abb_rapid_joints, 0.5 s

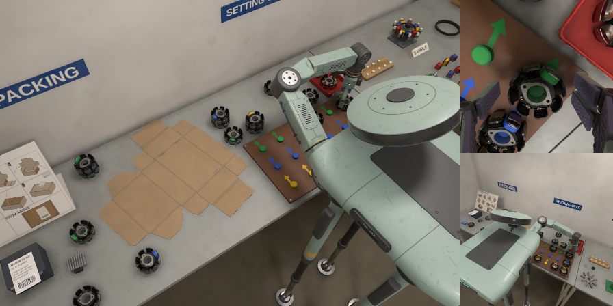R joints 2 109 92 97 72 86 -132, 547 -409 59, 0 0 -100, 56 -83 0, 93. Torso joints 565. Base. Camera -113 639 1225, 48 -32 -82, -55 -83 0
MoveAbsJ [2.1,108.7,91.7,97.1,71.7,86.1,-132.3], vmax, fine, tool0;
g_MoveTo 92.6;
Set_torso [565.3];
Set_base [0.0,0.0,0.0];

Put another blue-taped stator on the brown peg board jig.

MoveAbsJ [-10.0,108.8,90.1,91.5,71.4,89.4,-115.8], vmax, fine, tool0;
